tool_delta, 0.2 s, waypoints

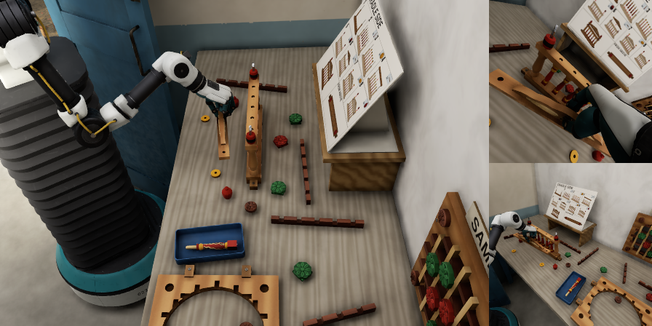R -129 880 1046, 1 100 0, 100 -1 9, 9, tips 15 32 124, 23 56 125, 6 56 125, -10 41 58, -21 40 53. Base. Camera 1024, -5 73 68, 100 6 0

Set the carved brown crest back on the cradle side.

R496540407500500512491t502521493i498490496m499491496r500501498l500500499
